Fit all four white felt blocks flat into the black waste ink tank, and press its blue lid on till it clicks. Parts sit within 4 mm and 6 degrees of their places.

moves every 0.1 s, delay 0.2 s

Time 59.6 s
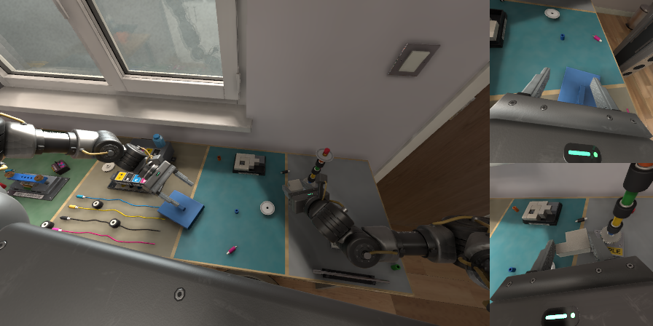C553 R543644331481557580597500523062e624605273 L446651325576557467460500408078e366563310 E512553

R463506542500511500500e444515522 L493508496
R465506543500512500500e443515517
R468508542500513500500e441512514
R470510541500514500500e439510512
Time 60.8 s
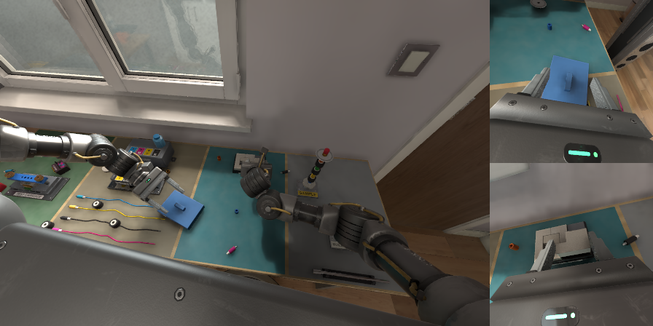C553 R513655366508558581600500490062e573621286 L438654319573557463455500411078e364562307 E512553

R500501500
R501502500
R501504500
R501504500
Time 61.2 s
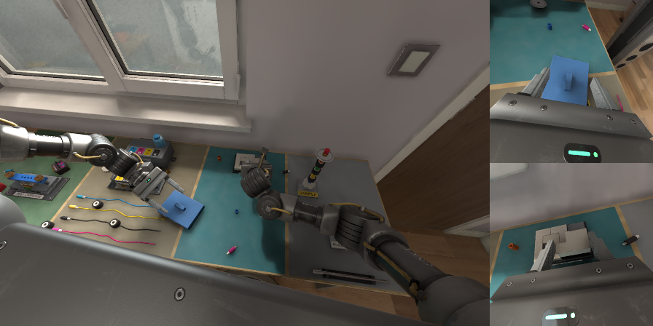C553 R513655366508558581600500490062e573621286 L438654319573557463455500411078e364562307 E512553

R500505500
R500505500
R500505500
R500505500
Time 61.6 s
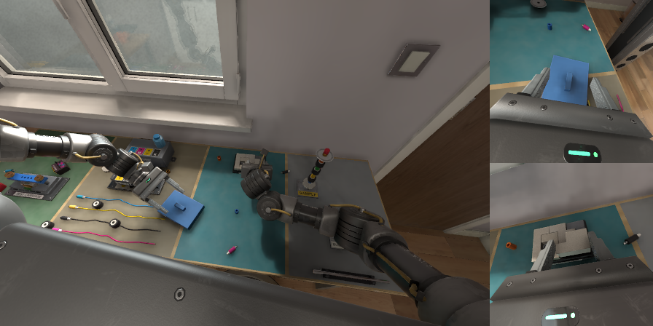C553 R513657366508558581600500490062e573621285 L438654319573557463455500411078e364562307 E512553

R500505499
R500505499
R500505500
R500506500
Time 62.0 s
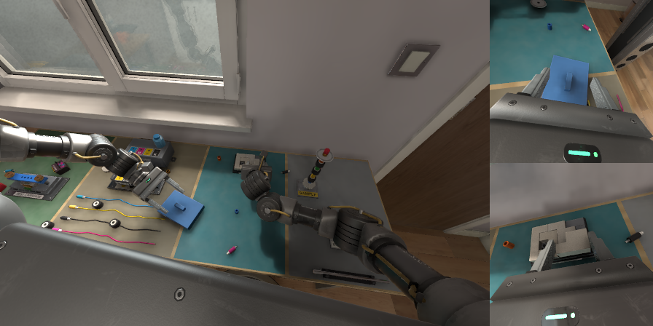C553 R513659366508558581600500490062e573622285 L438654319573557463455500411078e364562307 E512553

R500505500
hold
hold
hold
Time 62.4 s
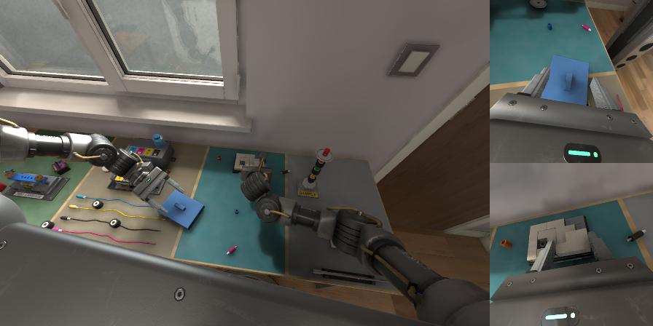C553 R513661366508557582600500490062e572623284 L438654319573557463455500411078e364562307 E512553

R501500500500500500515 L501500500500500500460
L500500500500500500460
L500500500500500500460
L500500500500500500473
hold
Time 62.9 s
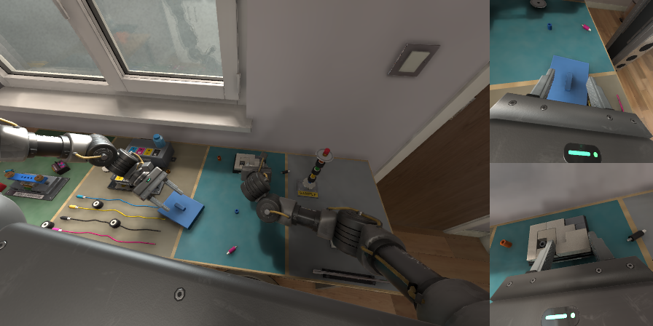C553 R513661366508557582600500490070e572623284 L438654319573557462455500411054e364562307 E512553

hold
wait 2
R500495499
R501490499
R510489501500500498500
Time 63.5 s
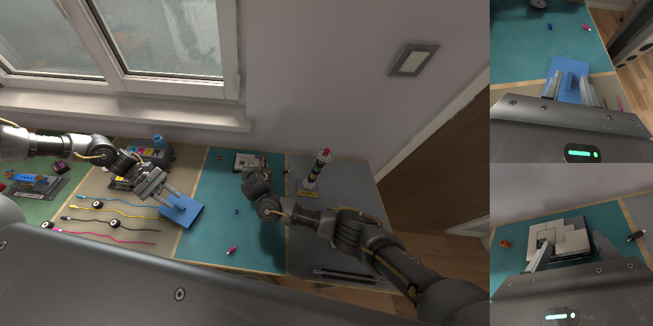C553 R513661366508557581600500490077e572623284 L438654319573557462455500411034e364562307 E512553

R520493501500500496500
R526496502500500495500
R525500501499500496500
R517506501
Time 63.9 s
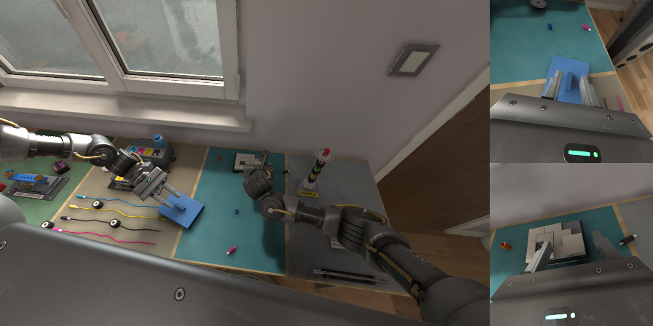C553 R517657366509557581600497490077e576621286 L438654319573557462454500411034e364562307 E512553

R508510500500500499500
R501512500e497507494
R500511500
hold
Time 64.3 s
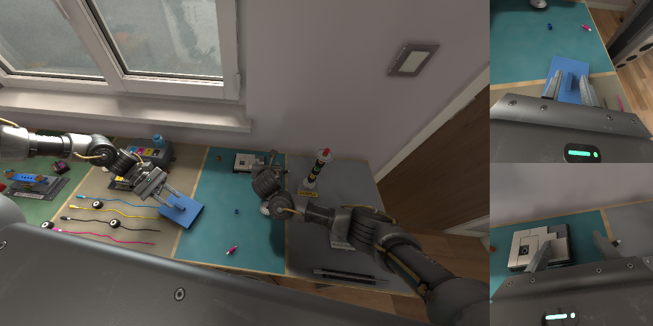C553 R523659366511557581599494491077e581621285 L438654319573557462455500411034e364562307 E512553

hold
R502503500
R501501500
R501500500 L500500500
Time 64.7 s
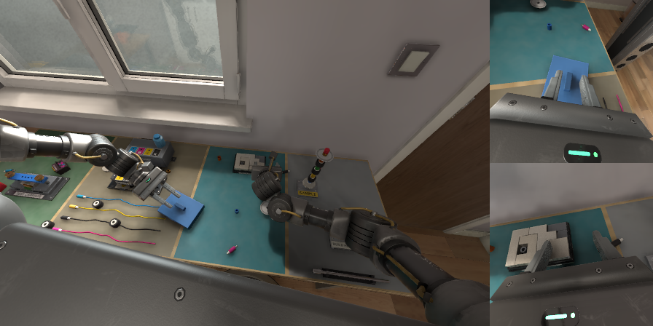C553 R523660367511556582599495490077e580622284 L438653319573557463455500411034e364562308 E512553

hold
hold
L503503499
L505508498
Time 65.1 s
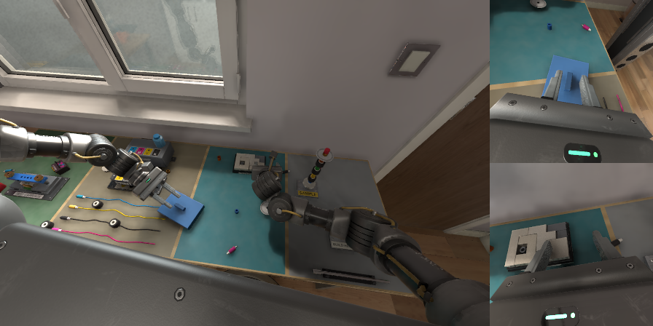C553 R523660366511557581599494491077e580622284 L438653319573557463455500411034e364562307 E512553

L506512497
L506512498
L505512498
L504511498
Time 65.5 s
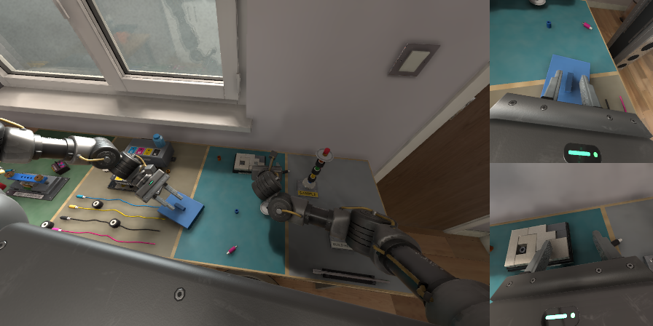C553 R523660366511557581599494491077e580622284 L440657318573557462454499411034e365564308 E512553

L502510499
L501508500
L500505500
hold
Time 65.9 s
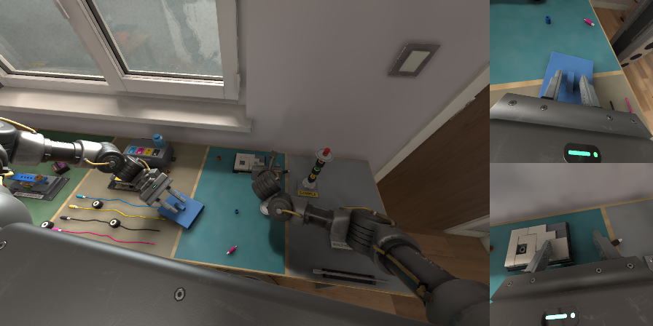C553 R523660366511557581599494491077e580622284 L441661317573557462454500411034e367567310 E512553

hold
L500500500500500500466
hold
hold
hold
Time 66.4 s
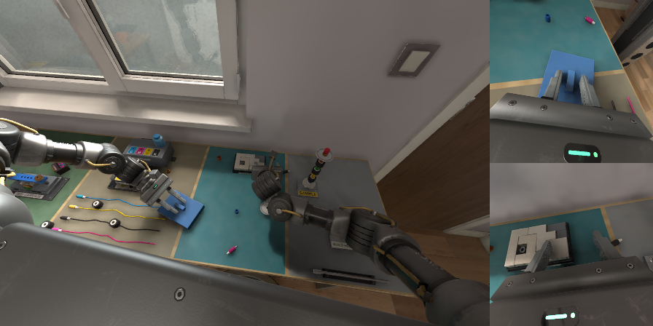C553 R523660366511557581599494491077e580622284 L441662317573557462454500411030e367567310 E512553

hold
hold
R501493499 L501493500
R502485496500499500500 L503485502
R508476484500495500500 L516479511500498500500
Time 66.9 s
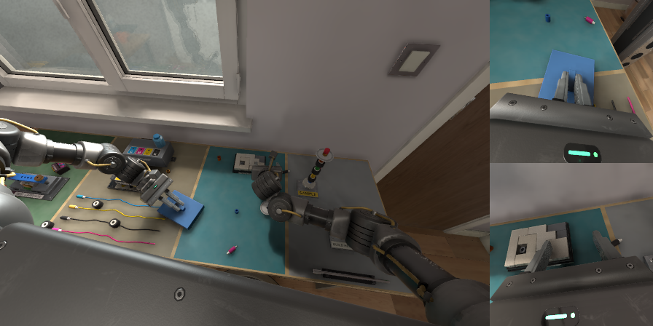C553 R523660366511557581599494491077e580622284 L441662317573557462454500411012e367567310 E512553

R515475468500490501500 L529479521500497500500
R521477457501487502500 L540483530500495500500
R523482452501485503500e557488482 L545488534500494500500
R522484450500484503500e557492471 L546492535500493500500
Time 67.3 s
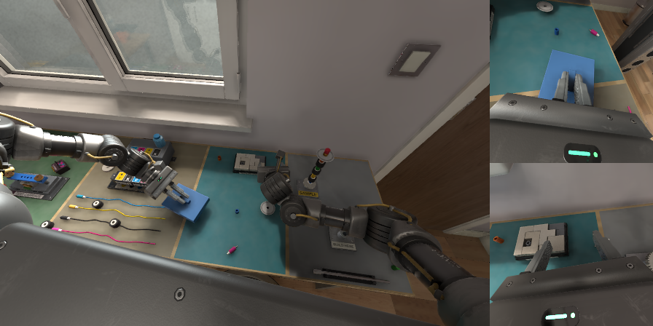C553 R528651358504557582600494499077e590618285 L449654323574557464457500410012e368565311 E512553

R520484449499483502500 L544492536501493500500
R520483450499483502500 L544492536501493500500
R520485454499484502500 L545493537500493500500
R515494466499489502500 L545494536500493500500
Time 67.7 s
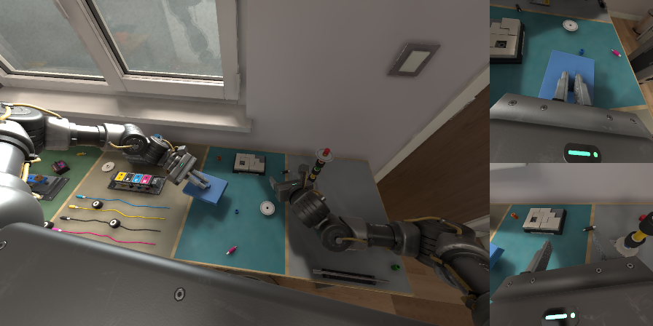C553 R535645341486557581598497518077e613613275 L464651335576557470464499407012e376567319 E512553

R509503479499493501500 L545495536500492500500
R503506490 L544496536501492500500
L545498536500491499500
L545501536500491499500
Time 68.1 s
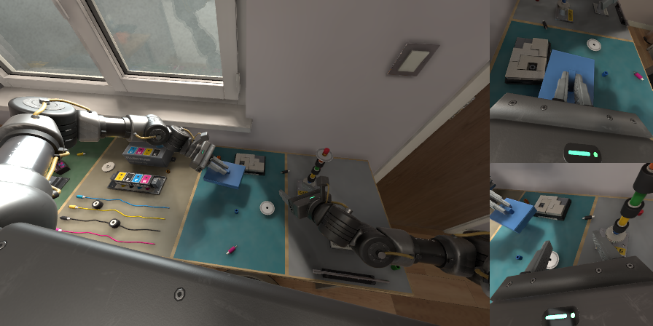C553 R541643327472557577594500534077e629606265 L484649352579557479475499403012e388570327 E512553

L544504534500491500500
L535507530501492501500
L525509524501494500500
L513510516
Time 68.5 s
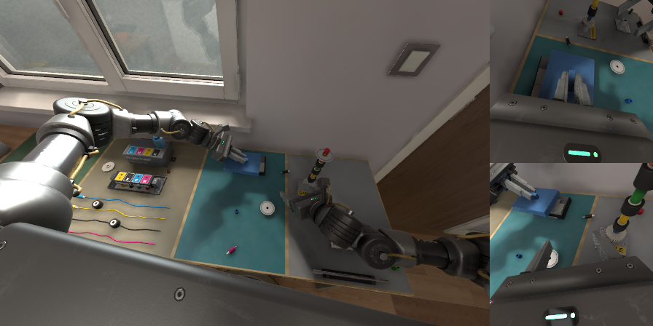C553 R541643326472557577594500535077e630606264 L502649366581557488486499401012e403575334 E512553

L505509510500498500500
hold
L500502501
hold
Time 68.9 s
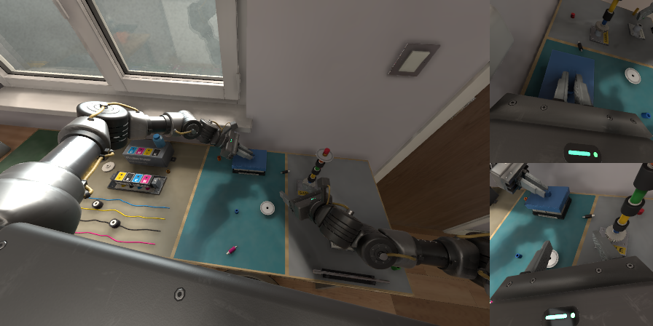C553 R541643326472557577594500535077e630606264 L507653372582557492490499400012e412579335 E512553

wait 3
L500502500
L500504500
L500506500
L500505500
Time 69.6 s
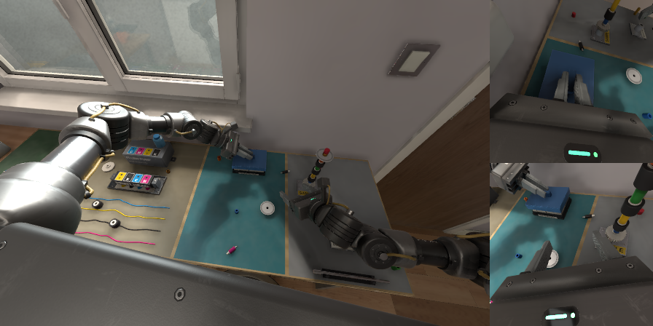C553 R541643326472557577594500535077e630606264 L507653372582557492490499400012e412579336 E512553

L500505499
L500505499
L500506500
L500505501
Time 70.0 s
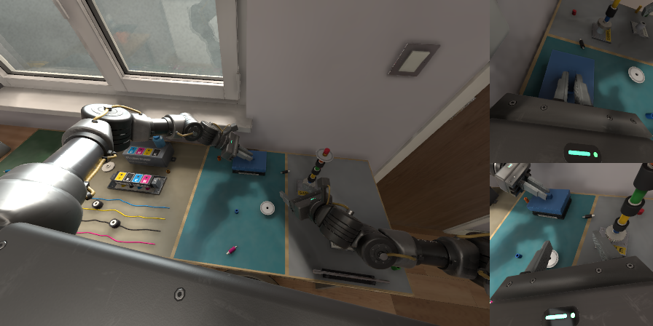C553 R541643326472557577594500535077e630606264 L507655372582557492490499400012e413580335 E512553

L500505501
L500506500
L499508500
L499508500500500499500
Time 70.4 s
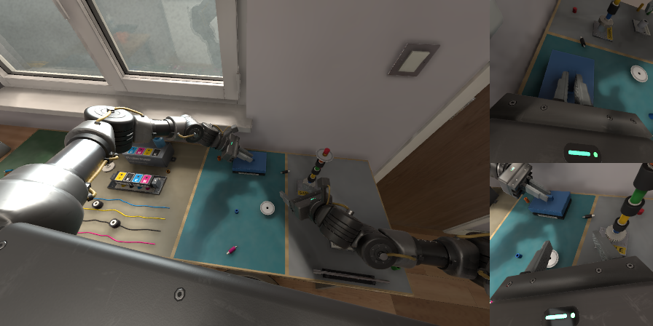C553 R541643326472557577594500535077e630606264 L507657372581557492490500400013e414582335 E512553

L500500501500500500500
L499500500
hold
hold
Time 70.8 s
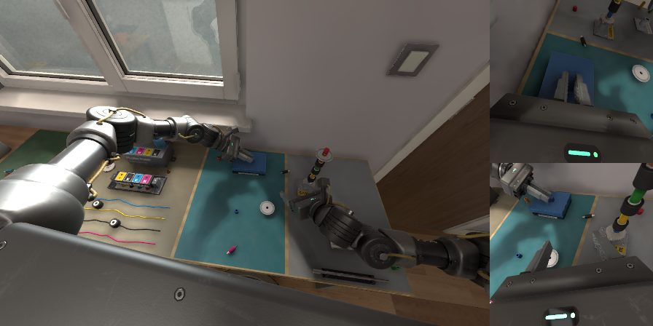C553 R541643326472557577594500535077e630606264 L507658372581558492490500400013e415582336 E512553

hold
L500499500500500500500
hold
L499499500
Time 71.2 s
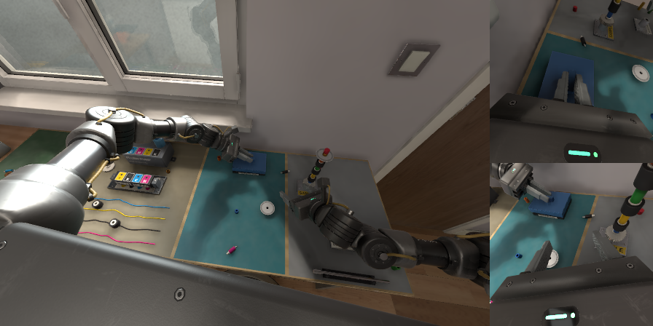C553 R541643326472557577594500535077e630606264 L507658372581558492490500400013e415582335 E512553

L499499500
hold
L499500500500500499500
L499501500500500498500
L499502500500500497500
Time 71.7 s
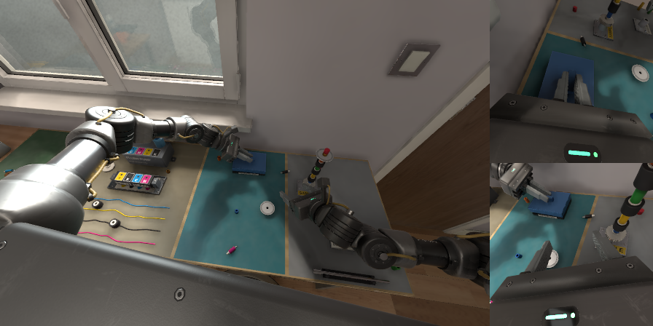C553 R541643326472557577594500535077e630606264 L507658372582557492490500400013e414582335 E512553

L499502500500500498500
L499502500500500498500
L500502500
L500503500
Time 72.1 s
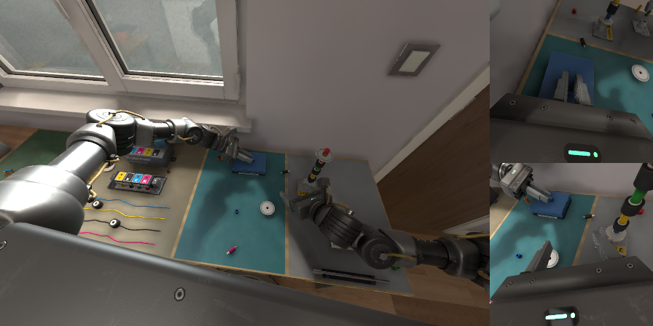C553 R541643326472557577594500535077e630606264 L507658372583555492490500400013e414584334 E512553

hold
hold
L500506500
L500508500
L500512500
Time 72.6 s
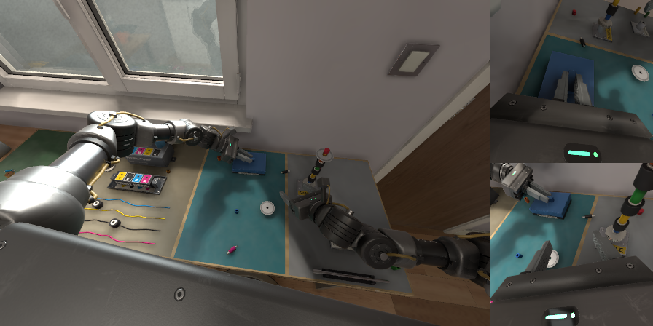C553 R541643326472557577594500535077e630606264 L507659372584554492490500400013e414585334 E512553

L500516500
L500519500
L499521500
L499521500
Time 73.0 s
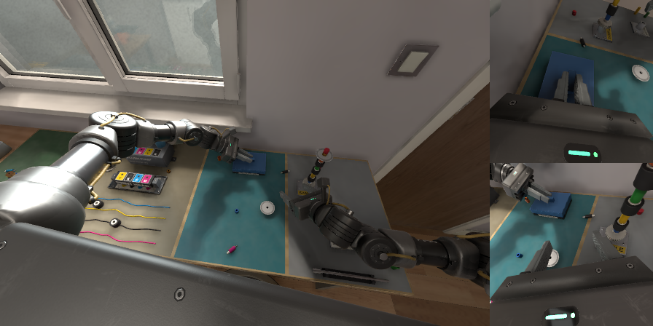C553 R542643327472557577594500535077e630606265 L507659373584553492490501400013e415585335 E512553

L499520500
L499515500
L499508500
L500502500
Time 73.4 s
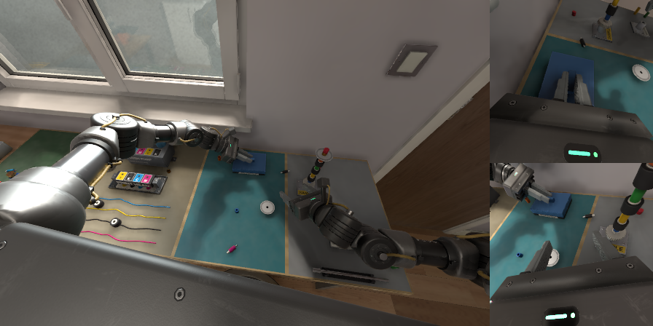C553 R541643327472557577594499535077e630606266 L507659374585553492490501401013e415586336 E512553

L500496500
L500495500
hold
hold
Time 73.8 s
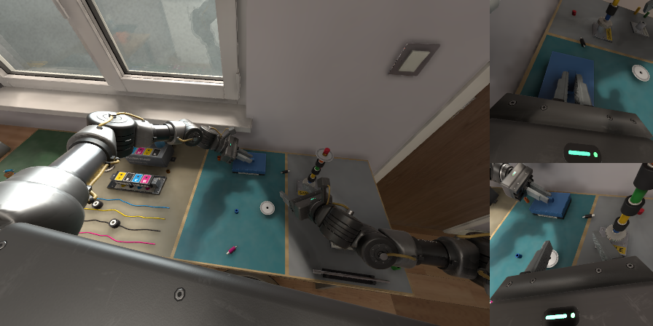C553 R541643326472557577594500535077e630606264 L507659372584553492490500400013e414584334 E512553

hold
hold
L500502500
L500504500
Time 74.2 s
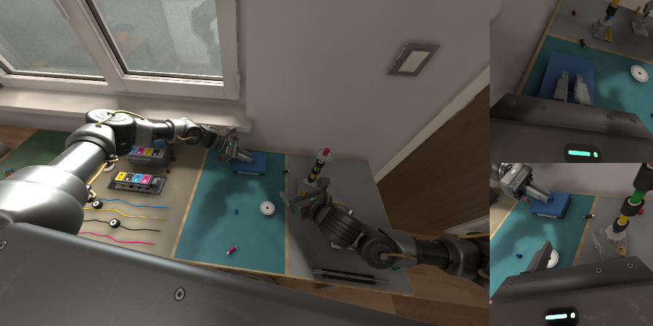C553 R541643326472557577594500535077e630606264 L507658372584554492490500400013e414584334 E512553

hold
hold
hold
L500500500500500500515
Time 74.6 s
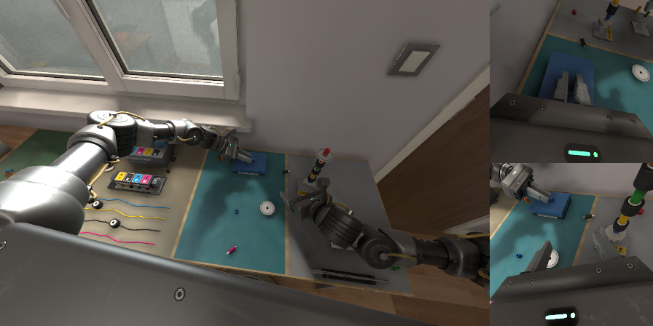C553 R541643326472557577594500535077e630606264 L507659372584554492490500400013e414584334 E512553

hold
hold
hold
hold
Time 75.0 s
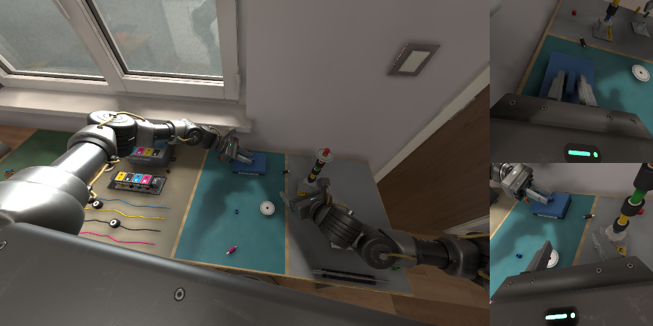C553 R541643326472557577594500535077e630606264 L507659372584553492490500400028e414585334 E512553

hold
L499491499500500500540
L498481497500500500540
L493466492500500500538
L487458485
L478458475
